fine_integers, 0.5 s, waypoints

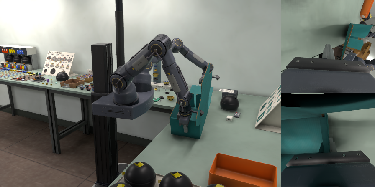R 439 -169 835, 4 32 -95, -8 -94 -32, 9. L 485 355 910, -7 -74 -67, -6 -67 74, 0. Base. Camera 600 -1501 1475, -30 91 -30, 95 31 -1
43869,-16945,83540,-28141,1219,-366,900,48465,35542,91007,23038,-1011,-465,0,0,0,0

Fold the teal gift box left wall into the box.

43874,-16994,83427,-28107,1247,-313,659,48161,32373,91257,23030,-991,-444,29,-4,-4,-2
